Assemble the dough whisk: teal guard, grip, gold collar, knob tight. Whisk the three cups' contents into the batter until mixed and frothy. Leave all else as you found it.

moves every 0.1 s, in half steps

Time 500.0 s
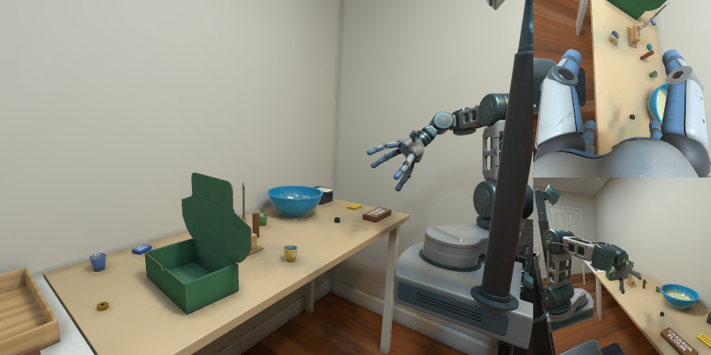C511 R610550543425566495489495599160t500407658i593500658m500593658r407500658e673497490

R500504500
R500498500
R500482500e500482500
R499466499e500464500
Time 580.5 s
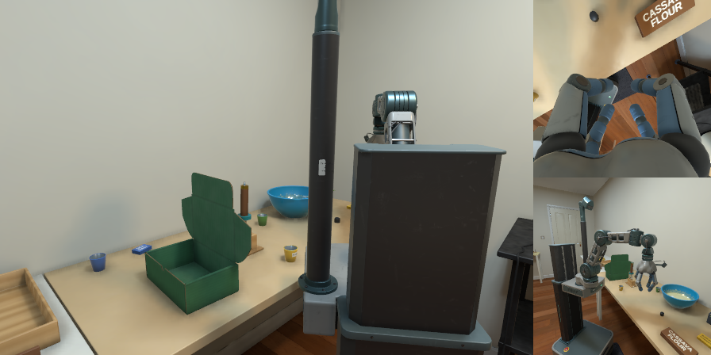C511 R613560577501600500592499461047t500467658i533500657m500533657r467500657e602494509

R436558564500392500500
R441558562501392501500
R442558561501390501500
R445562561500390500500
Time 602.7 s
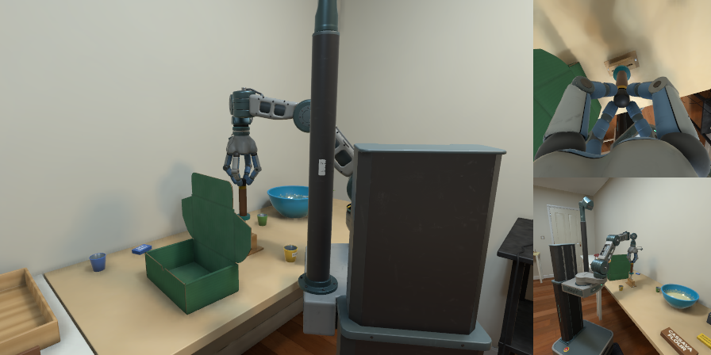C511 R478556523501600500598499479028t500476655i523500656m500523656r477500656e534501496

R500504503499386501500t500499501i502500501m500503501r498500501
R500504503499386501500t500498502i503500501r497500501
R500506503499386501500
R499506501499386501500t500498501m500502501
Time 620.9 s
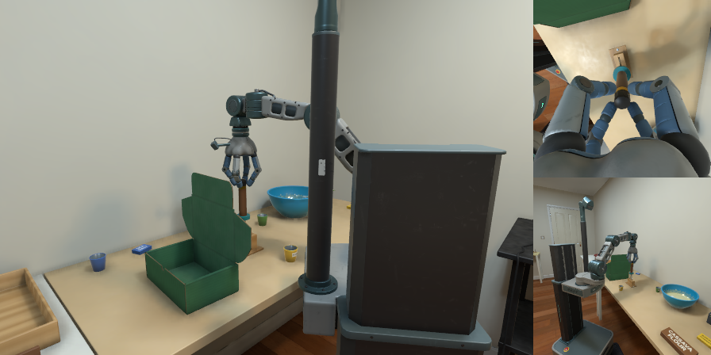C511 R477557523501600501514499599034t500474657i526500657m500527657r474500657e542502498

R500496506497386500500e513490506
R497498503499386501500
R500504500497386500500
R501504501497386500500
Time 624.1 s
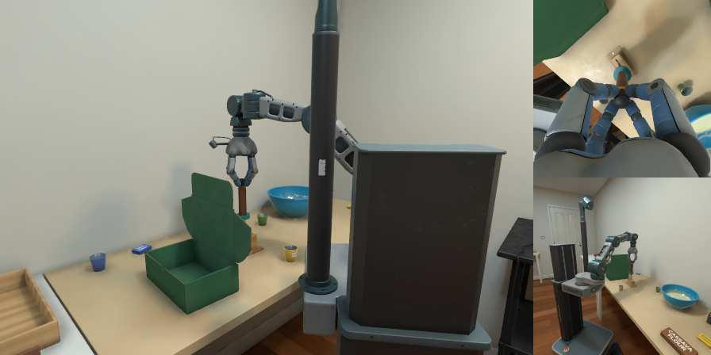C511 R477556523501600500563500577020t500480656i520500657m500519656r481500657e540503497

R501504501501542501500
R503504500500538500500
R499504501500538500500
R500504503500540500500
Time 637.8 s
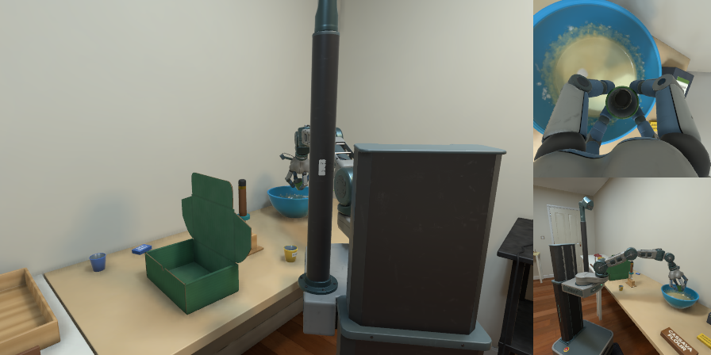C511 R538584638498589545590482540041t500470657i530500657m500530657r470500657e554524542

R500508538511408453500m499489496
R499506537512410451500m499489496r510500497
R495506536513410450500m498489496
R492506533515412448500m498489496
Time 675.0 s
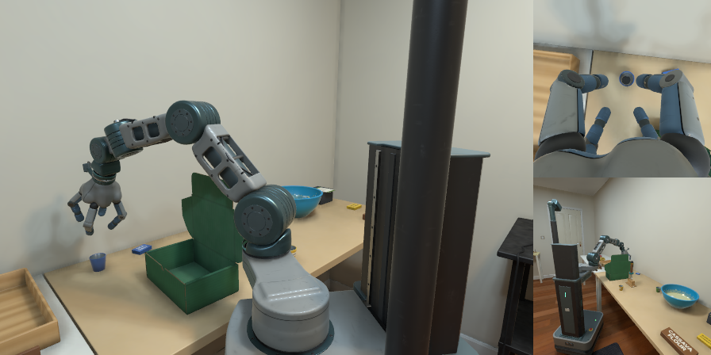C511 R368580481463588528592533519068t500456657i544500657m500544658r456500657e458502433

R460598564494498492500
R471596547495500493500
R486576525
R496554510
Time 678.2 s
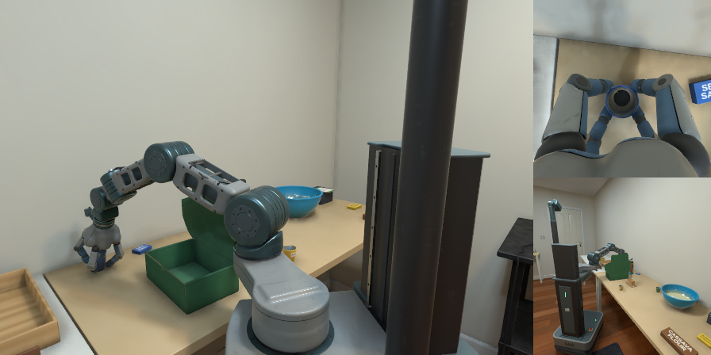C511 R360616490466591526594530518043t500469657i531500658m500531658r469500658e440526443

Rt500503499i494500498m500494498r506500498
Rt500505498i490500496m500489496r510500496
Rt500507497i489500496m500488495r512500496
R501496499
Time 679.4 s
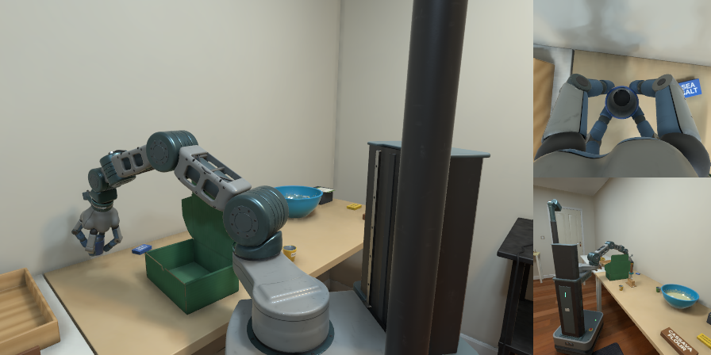C511 R361602490466590526594530518041t500470656i530500657m500530657r470500657e443520442

hold
hold
R509480487
R520458472
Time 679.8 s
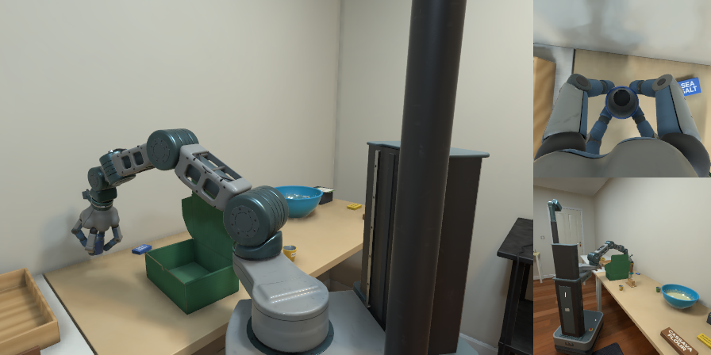C511 R361600489466590526594530518041t500470656i530500657m500530657r470500657e444518441

R529430456500498500500
R534414447499496499500
R536400440499496499500e555442466
R535394438497496497500
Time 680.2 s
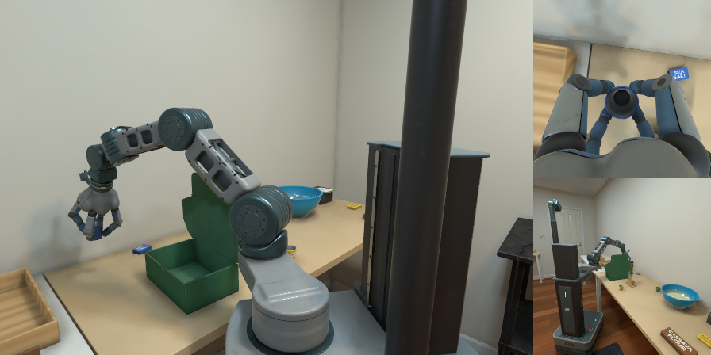C511 R368582477465590525593530521041t500470656i530500657m500530657r470500657e453506435

R534390436497494497500
R528390436497494497500
R528390436499492499500
R530390435500490497500
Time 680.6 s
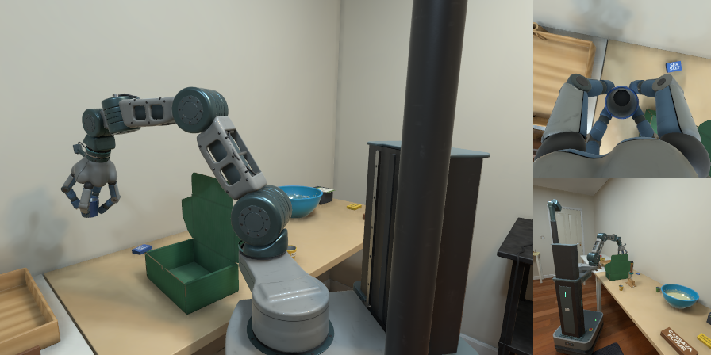C511 R374559464465591522592530525041t500470656i530500657m500530657r470500657e464496427

R532390435498490496500
R531392431497490497500
R534396428499490499500
R538402426500488497500
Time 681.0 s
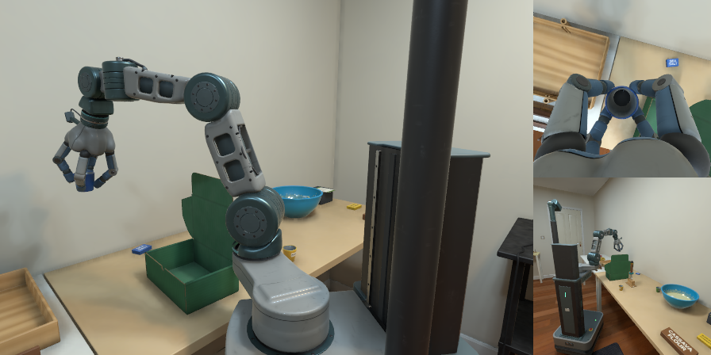C511 R381537450464591519590529532041t500470656i530500657m500530657r470500657e472490420

R539416425500490497500
R538430432500492497500
R532450448
R522468461499498499500
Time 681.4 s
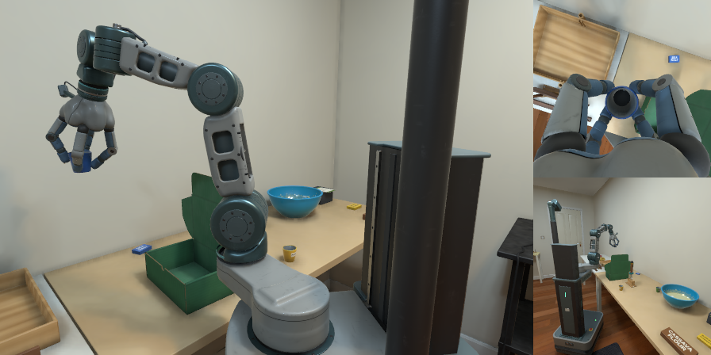C511 R388524437464592517589528536041t500470656i530500657m500530657r470500657e476487412

R513488480
hold
R501502501500500497500
Rt500505499m499489496r512500495
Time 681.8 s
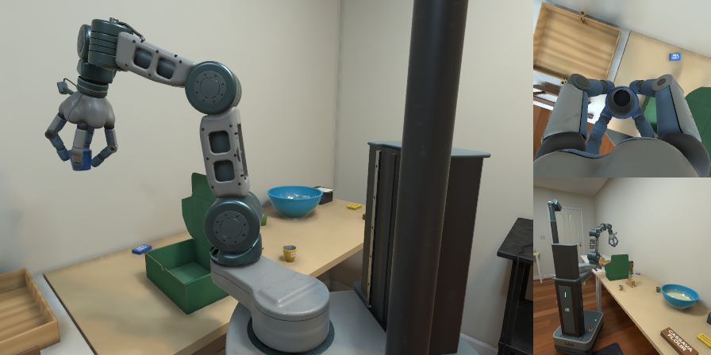C511 R389523435464592517589528537041t500470656i530500657m500530657r470500657e475486409

R500500500m499489496
Rm499489496
Rm499489496
Rm499489496
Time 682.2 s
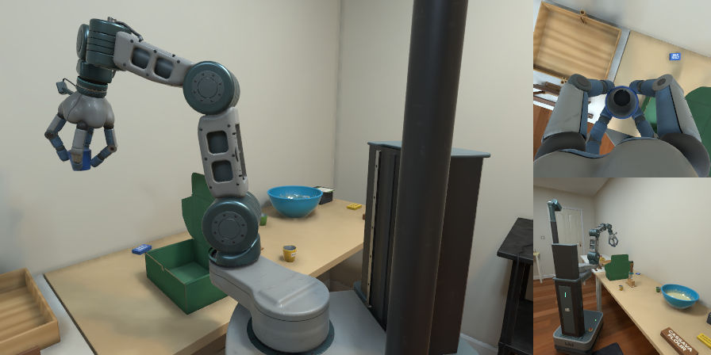C511 R389523435465592517589527536041t500470657i530500657m500530657r470500657e474486408

Rm499489496 B497500496
Rm498489496 B493500487
Rm498489496 B488500477
Rm498489496 B483500467
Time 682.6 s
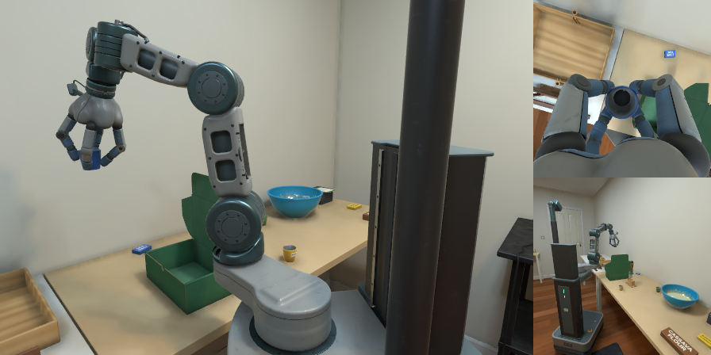C511 R394523442466592519591527532041t500470657i530500657m500530657r470500657e479486411

R514496505m498489496 B479501459
Rm498489496 B475501450
R520498505m498489496 B470501444
R517500502m498489496 B467502438
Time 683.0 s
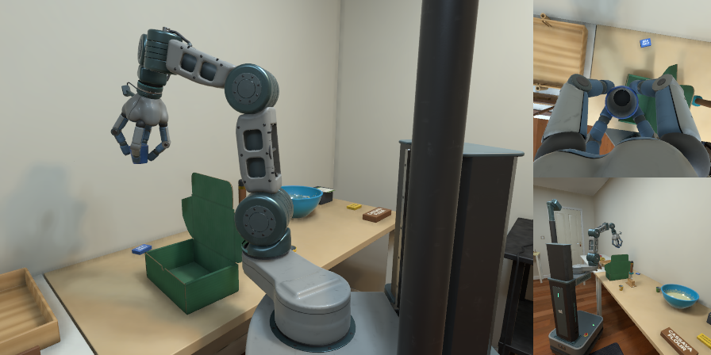C511 R419523463469592524595527518041t500470657i530500657m500530657r470500657e498486418

R510502501i491500497m498489496 B464502431
Rm498489496 B462503427
Rm498489496 B460503424
Rm498489496 B458503421
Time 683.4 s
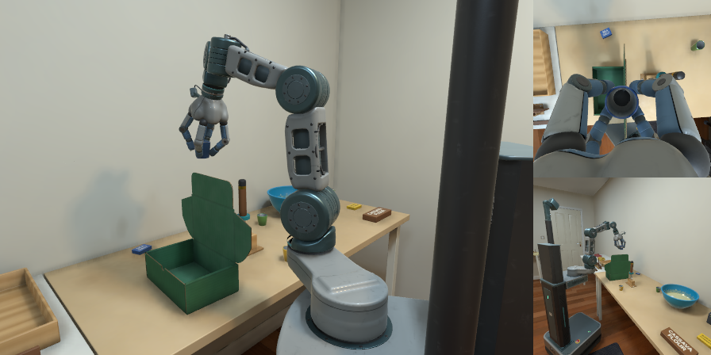C511 R457523485475592530596527497041t500470657i530500657m500530657r470500657e524486424

Rm498489496 B456503418
Rm498489496 B456504416
Rt500505498m498489496 B458503419
Rm498489496 B460503425
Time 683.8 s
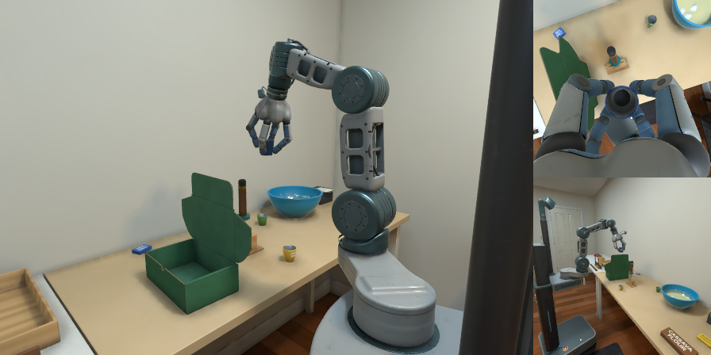C511 R504523500483592535592527473041t500470656i530500657m500530657r470500657e554486424

Rm498489496 B462503429
Rm498489496 B464503432
Rm498489496 B466502438
Rm498489496 B470502446
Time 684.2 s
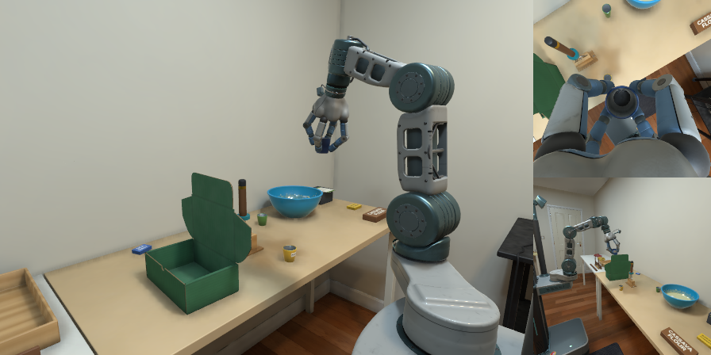C511 R546521500489592538585528455041t500470656i530500657m500530657r470500657e576486420

Rm498489496 B475502452
Rm498489496 B479501457
R488514522m498489496 B483501468
R488510513m498489496 B488501479
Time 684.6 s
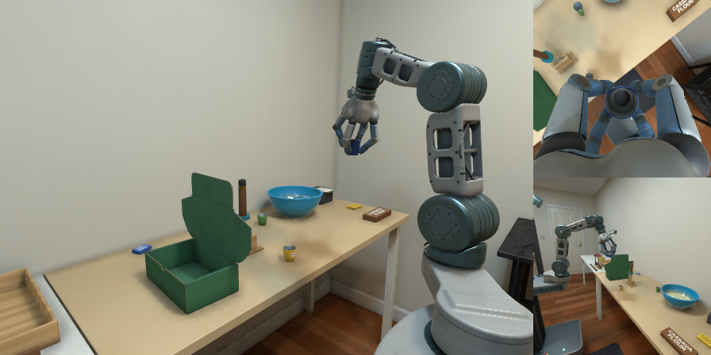C511 R568523500495592539579528445041t500470656i530500657m500530657r470500657e588487417

Rm498489496 B494501488
R496504504m498489496 B499501495
Rm498489496 B505501492
Rm498489496 B511501482
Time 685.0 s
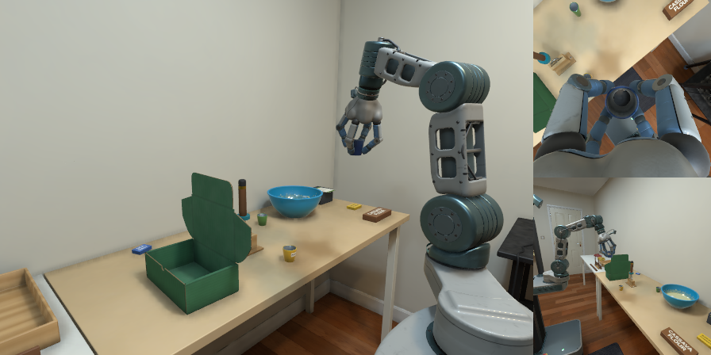C511 R570523500496592539578528444041t500470656i530500657m500530657r470500657e589487417

Rm498489496 B518500469
R502504507m498489496 B525500457
R503504506m498489496 B531499447
Rm498489496 B536499438
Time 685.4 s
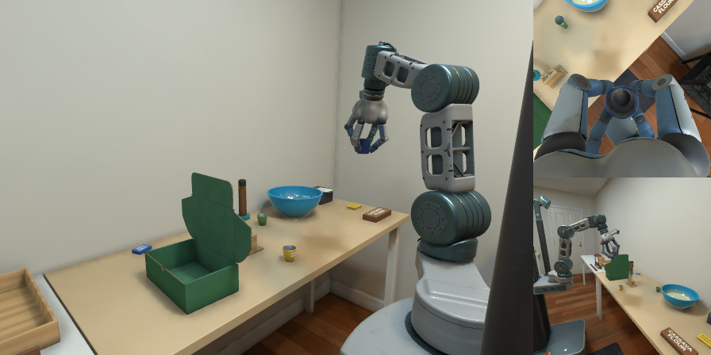C511 R581523511501592539570528435041t500470656i530500657m500530657r470500657e589487426

R503502506m498489496 B540498431
Ri492499497m498489496 B544497425
R503504506m498489496 B547496419
Rm498489496 B550496417
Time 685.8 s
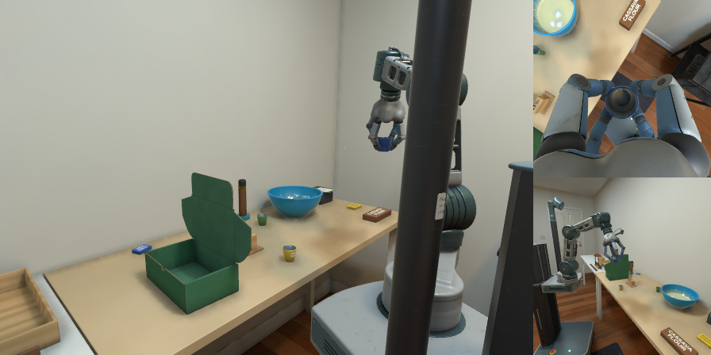C511 R604523527509592538555527421041t500470656i530500657m500530657r470500657e593487440

Rm498489496 B551496417
Rm498489496 B552496417
Rm498489496 B551495417
Rm498489496 B549495419
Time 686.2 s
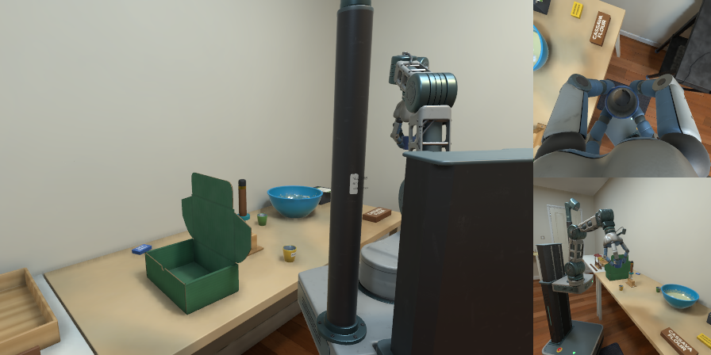C511 R631523539519592534534527410041t500470656i530500657m500530657r470500657e602487456

Rm498489496 B547496425
Rm498489496 B544496433
R527510495m498489496 B540496435
R494518527m498489496 B535497444
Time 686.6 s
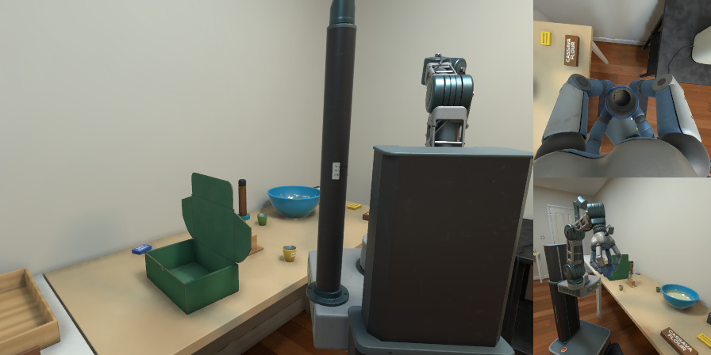C511 R663523540524592530513528405041t500470656i530500657m500530657r470500657e614487467

Rm498489495 B530498459
R482496502m498489495 B524498468
R514504499m498489496 B517499474
R502504507m498489496 B510499484
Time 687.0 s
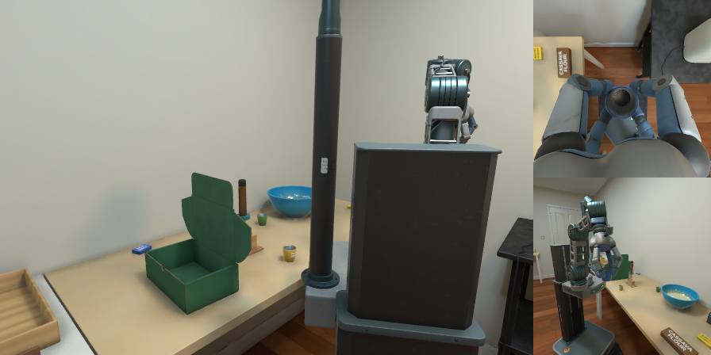C511 R672523542527592528505527404041t500470656i530500657m500530657r470500657e619487474

R489498506m498489496
Rm498489496
Rm498489496
Ri492499497m498489496
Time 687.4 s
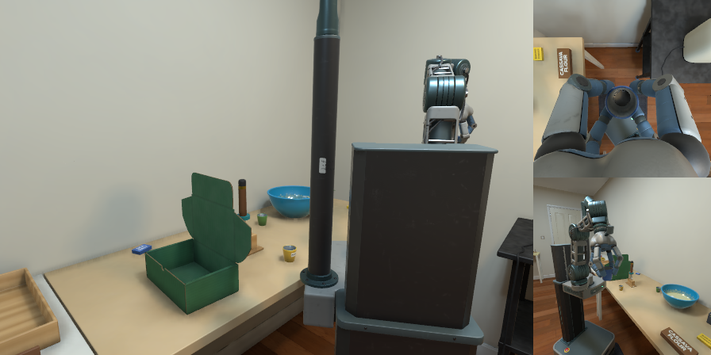C511 R671523542527592528505528404041t500470656i530500657m500530657r470500657e619487475

Ri492499497m498489496
Ri492499497m498489496
Ri492499497m498489496
Ri492499497m498489496r512499495
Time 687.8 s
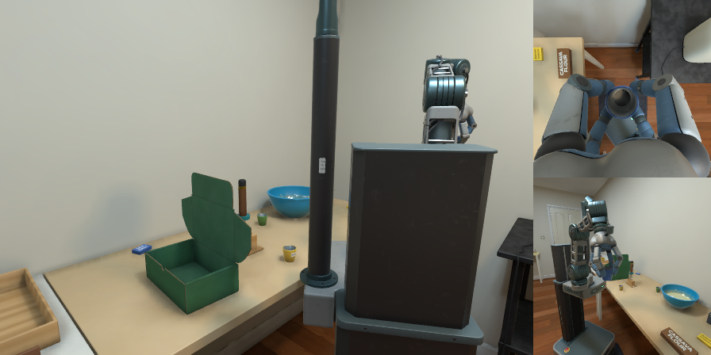C511 R671523542528592528505528404041t500470656i530500657m500530657r470500657e619487475

Ri492499497m498489496r512499495
Ri492499497m498489496r512499495
Ri492499497m498489496r512499495
R488506513500498500500i492499497m498489496r512499495
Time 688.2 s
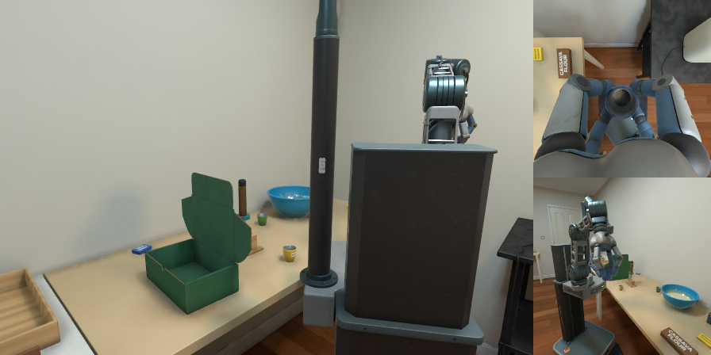C511 R671523542528592528505528404041t500470656i530500657m500530657r470500657e619487475

R467512527500496500500m498489496r512499495
R443520545500494500500m498489496r512499495
R422528562500490500500m498489496r512499495
R407534572500488500500m498489496r512499495
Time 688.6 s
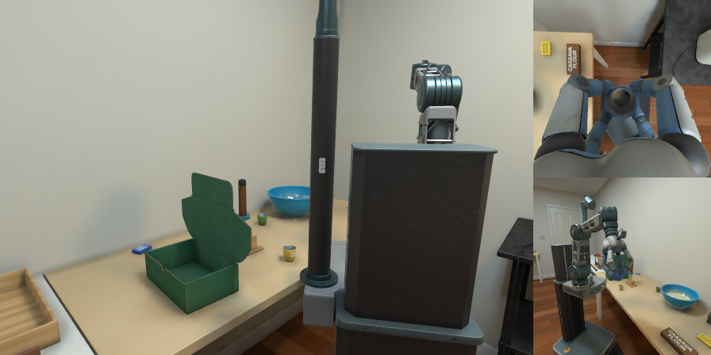C511 R658527552526592529510528404041t500470656i530500657m500530657r470500657e616487477

R401536575500486500500m498489496r512499495
R399536578500484500500m498489496r512499495
R400538577500482500500m498489496r512499495
R400540577500482500500m498489496r512499495
